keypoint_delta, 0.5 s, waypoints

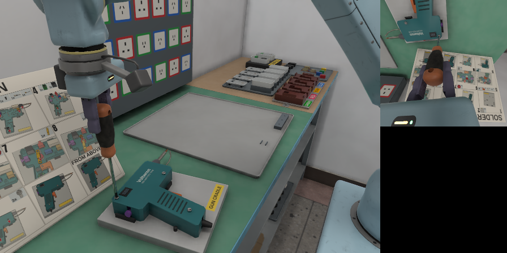R -147 198 385, 0 100 0, -23 0 -97, 29. Base. Camera 414, 1 46 89, 100 -1 0

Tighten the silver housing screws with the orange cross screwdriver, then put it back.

R498500502497500471504500528 B500500500
